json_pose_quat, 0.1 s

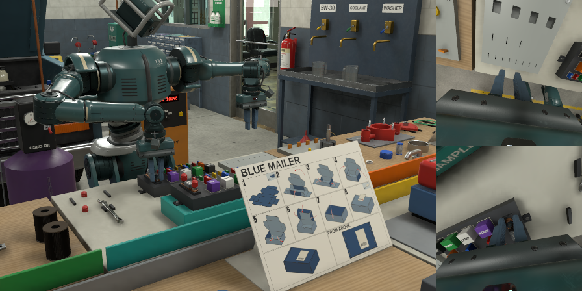R 413 -109 907, 1 0 -100, -21 -98 0, 18. L 346 321 997, 0 0 -100, -2 -100 0, 20. Base. Camera 1672 -718 1431, -79 53 -29, 56 83 0
{"right": {"position": [0.413, -0.109, 0.907], "rotation": [0.001, -0.994, 0.108, -0.003], "gripper": 0.018}, "left": {"position": [0.346, 0.321, 0.997], "rotation": [0.000, -1.000, 0.009, -0.002], "gripper": 0.020}, "base": [0.000, 0.000, 0.000]}

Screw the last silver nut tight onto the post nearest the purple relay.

{"right": {"position": [0.413, -0.107, 0.907], "rotation": [-0.002, -0.990, -0.140, -0.006], "gripper": 0.028}, "left": {"rotation": [-0.001, -1.000, 0.008, -0.002]}}
